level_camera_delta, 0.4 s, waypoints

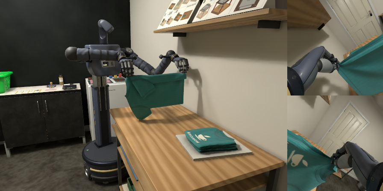R -79 173 1149, 20 84 -50, 32 -54 -78, 0, tips 15 39 125, 22 53 126, 4 53 127, -13 47 121, -28 49 110. L 272 173 1295, 20 84 -50, -32 54 78, 0, tips 15 -39 125, 22 -52 126, 3 -51 126, -12 -47 122, -28 -49 110. Base. Camera 1300, 0 26 97, 100 1 0

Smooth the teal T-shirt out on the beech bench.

R503487480494502497500t506543476i496474487m501484492r500500500l500500500 L506487472493502497500t506457476i497525488m502511494r500500500l500500500 B500500500
